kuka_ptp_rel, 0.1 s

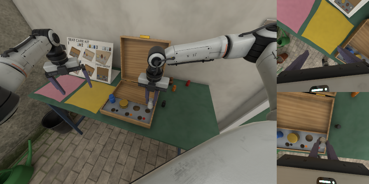R joints 103 51 -111 111 -86 78 -78, 426 -232 107, -1 -1 -100, -68 -73 1, 29. L joints 90 -7 -72 11 72 -93 17, 648 116 149, 0 0 -100, 0 -100 0, 128. Torso joints 367. Base. Head -24 46. Camera 144 -32 536, 63 -28 -72, -41 -91 0

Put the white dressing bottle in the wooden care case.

R: PTP_REL {A1 -0.78, A2 -0.71, A3 -0.32, A4 -0.18, A5 -0.69, A6 -0.77, A7 0.66}
R: GRIP(22.5)
L: PTP_REL {A1 -0.04, A2 0.17, A3 -0.10, A4 0.26, A5 0.13, A6 -0.01, A7 0.08}
